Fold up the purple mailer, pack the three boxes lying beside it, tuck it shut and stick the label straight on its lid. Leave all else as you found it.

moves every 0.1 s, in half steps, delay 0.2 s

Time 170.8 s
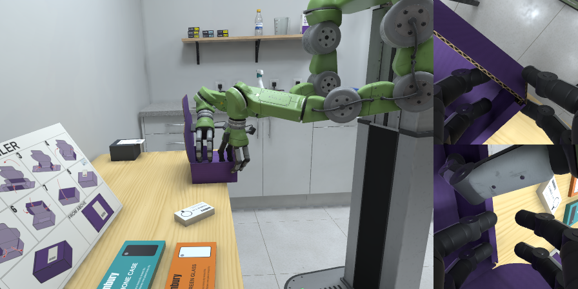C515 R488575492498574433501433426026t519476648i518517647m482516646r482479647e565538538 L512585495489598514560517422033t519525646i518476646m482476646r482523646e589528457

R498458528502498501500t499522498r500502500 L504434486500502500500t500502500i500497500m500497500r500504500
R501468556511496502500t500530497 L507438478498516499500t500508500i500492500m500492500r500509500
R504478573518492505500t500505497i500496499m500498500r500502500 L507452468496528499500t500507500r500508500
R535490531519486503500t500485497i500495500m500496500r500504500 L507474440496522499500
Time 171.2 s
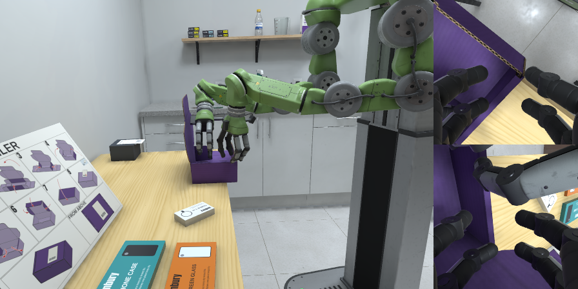C515 R488569497499575434501434425035t518466650i518517647m482516646r482484647e565535539 L512574493490598514558517421036t519527647i518474646m482474647r482526647e590525456

R569502476518484502500t500487498m500496500r500504500 L508494409494510498500
R589508446516482501500t500502499 L510504391494506498500
R592506441514482500500t500512500 L512504388494506498500
R591506443516480498500t500512500 L513502391492506497500
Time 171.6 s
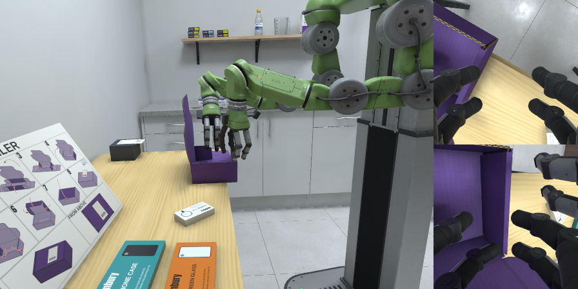C515 R499568499503584446512446417034t518463646i518513647m482513646r482487647e573534538 L513569475492599511546513412049t519533646i518467646m482467647r482533647e592523450

R590508445516480498500t500512500 L511504394492504497500
R587510445514480497500t500512500 L510504396492504497500
R587508445514482497500t500512500 L510502396492504497500
R590508445514480497500t500501499i500496498m500496499r500504499 L512502392491506499500
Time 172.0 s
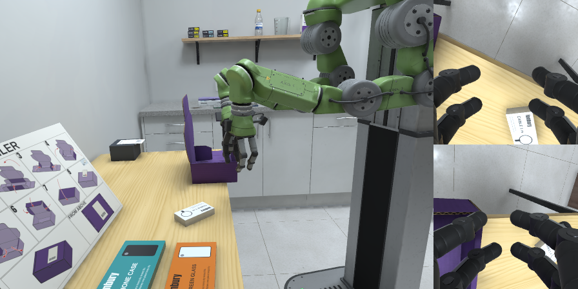C515 R518569487510590457523456414017t518479647i518512647m482512646r482488647e583534536 L515570451494600507543509410049t519533646i518467646m482467647r482533647e594523444

R585508449512482496500t500503498i500491496m500491497r500509497 L512502392493506500500
R553504468507488497500t500502500i500500499m500501500r500501500 L512504392494504498500
R519502489t500505499i500498499m500498499r500502499 L509502393492504497500
Rt500507498i500495498m500495497r500506497 L508504395492506497500
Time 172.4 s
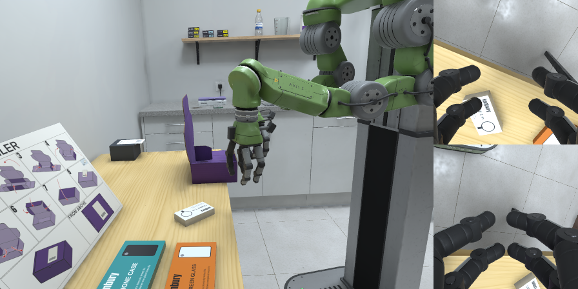C515 R534571478515593466532463413007t518484645i518507645m482508645r482493645e589533535 L517570431495600504540505408049t519533646i518467646m482467647r482533647e595524441

Rt500506498m500493497 L507502403491504499500
Rr500505498 L507500440496502499500
Rt500495502i500507503m500504502r500495502
R503498502t500497502i500508503m500505502r500494502 L504498501497500501500
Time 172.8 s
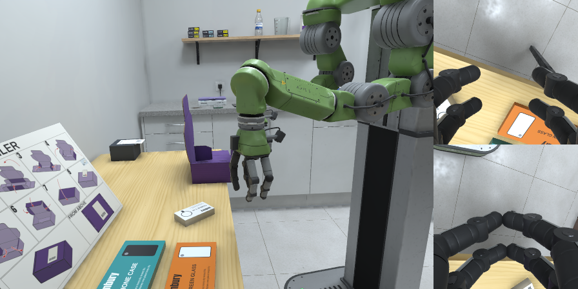C515 R534571477516593466533462413000t518491644i518504643m482507644r482494644e589533535 L518571408497600500537501407049t519533646i518467646m482467647r482533647e592524434

Rt500498502m500505502 L502498504
Rr500497501
hold
hold
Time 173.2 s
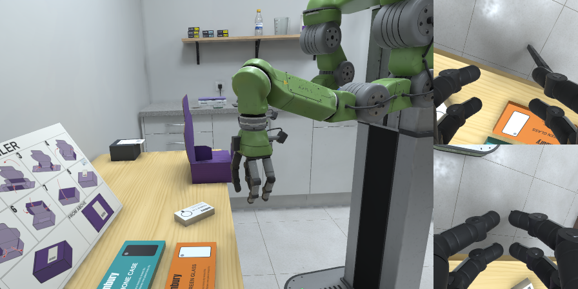C515 R535571477516593466533462413008t518488647i518512646m482512646r482489646e589533535 L519571408497600499537500407049t519533646i518467646m482467647r482533647e592525434

hold
R502500501
L503498502
R501500503
hold
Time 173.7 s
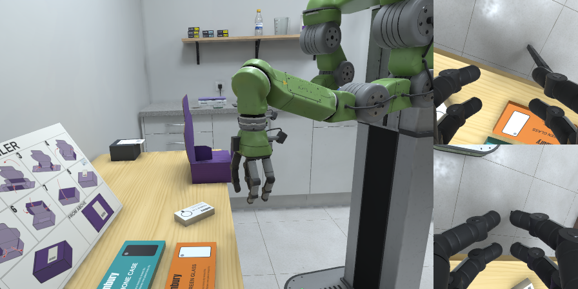C515 R535571477516593466533462413008t518488647i518512646m482512646r482488646e589533535 L519571408497600499537500407049t519533646i518467646m482467647r482533647e592525434

hold
B500497498
B500489491
B501477481
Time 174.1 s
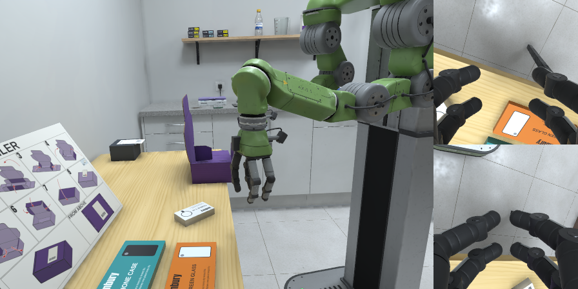C515 R534571478516593466533463413008t518488647i518512646m482512646r482488646e589533535 L519571408497600499536500407049t519533646i518467646m482467647r482533647e592525434

B501464472
B500454464
B500446458
B500442453
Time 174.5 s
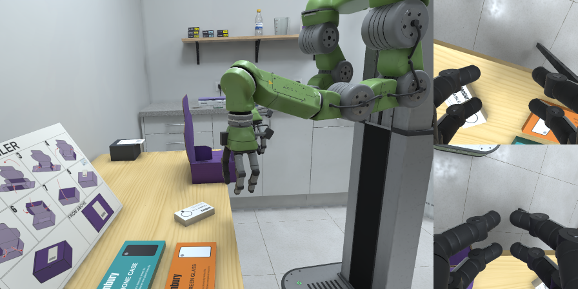C515 R530571498514593465526463411008t518488647i518512646m482512646r482488646e590533552 L509571430497600499529500404049t519533646i518467646m482467647r482533647e584524451

B500440452
B499441452
B499444455
B500450459
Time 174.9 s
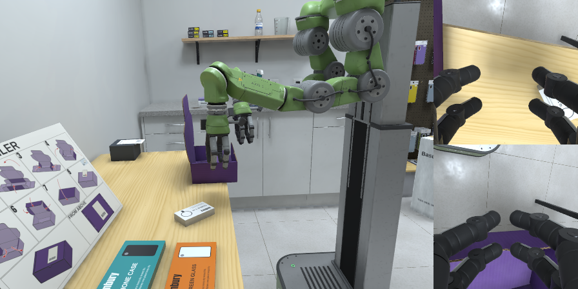C515 R527571539509593463513462408008t518488647i518512646m482512646r482488646e593533582 L496571474497600499515500401049t519533646i518467646m482467647r482533647e574525483

B501458466
B501468474
B500480484
B500492493
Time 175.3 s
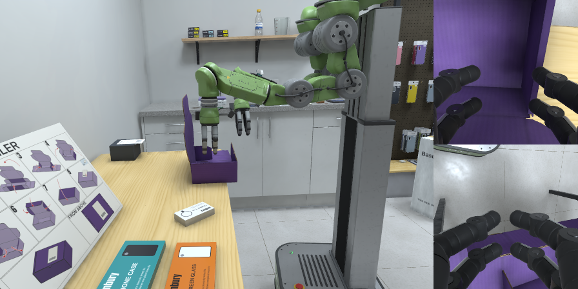C515 R528571568504592462503462408008t518488647i518512646m482512646r482488646e599533604 L491571508497600499505499400049t519533646i518467646m482467647r482533647e569525508

hold
hold
hold
hold
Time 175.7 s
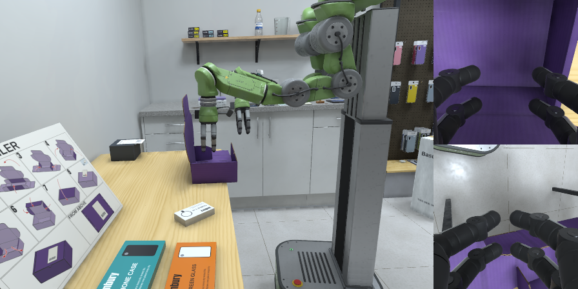C515 R529571570504593463502463407008t518488647i518512646m482512646r482488646e599533606 L491571509497600500503500400049t519533646i518467646m482467647r482533647e568525510

hold
hold
hold
hold
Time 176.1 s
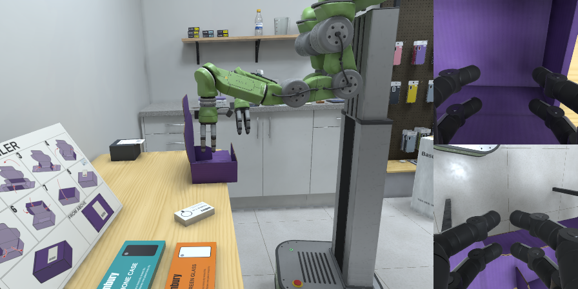C515 R528571571504593462502462407008t518488647i518512646m482512646r482488646e599533606 L491571510497600500503500400049t519533646i518467646m482467647r482533647e568525510

hold
R506528499 L507540500501500503500
R510556499 L509578501501502503500
R512568501500502500500 L502584501501502496500
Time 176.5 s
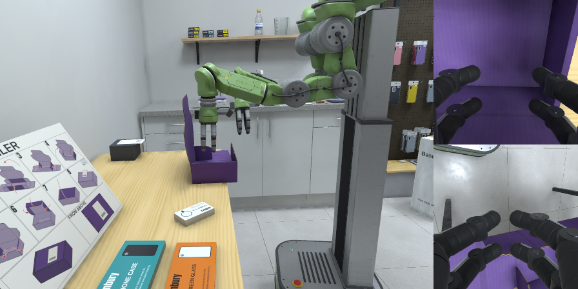C515 R529573570504593463502462407008t518488647i518512646m482512646r482488646e600534606 L491574510496600500503500400049t519533646i518467646m482467647r482533647e569526510

R510562499 L488570499502500487500
R506538499 L488558499501500481500
L493550500500500478500
L497544501499500480500
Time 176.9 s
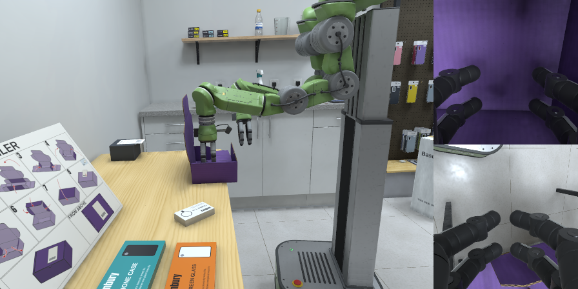C515 R530586570504593463501462407008t518488647i518512646m482512646r482488646e603540607 L490590510505600501503500400049t519533646i518467646m482467647r482533647e564531510

R503504499 L500538500501500484500
R494528491 L504524501501500491500
R477552484
R446540498493500500500
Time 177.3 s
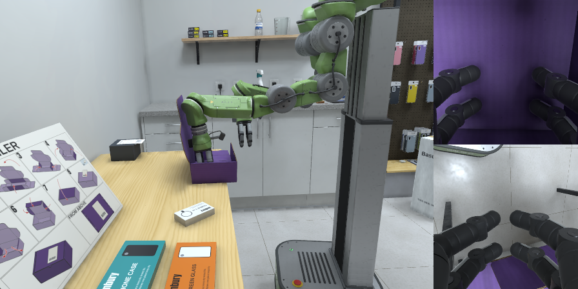C515 R530588569504593463502462407008t518488647i518512646m482512646r482488646e602541607 L489595510515599501503500400049t519533646i518467646m482467646r482533645e556529510

R425516515484502499500 L507524500m500499502r500499502
R423504511479502498500
R434502494478502500500
R444500479482502502500
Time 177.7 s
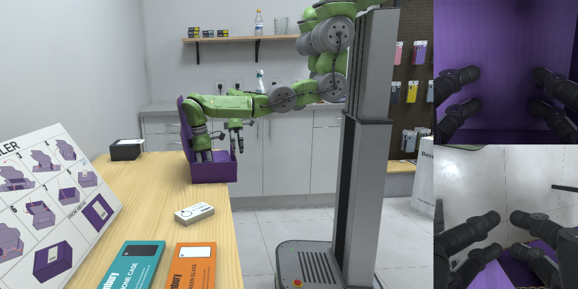C515 R517594570505588454501454411008t518488647i518512646m482512646r482488646e590542606 L489595510515599500503500400049t519533646i518467646m482468645r482533646e556529510

R452498468486502500500 Lm500498502r500499502
R461498454490500501500
R467500444494500501500
R472500448m500501501 Lm500498502r500499502
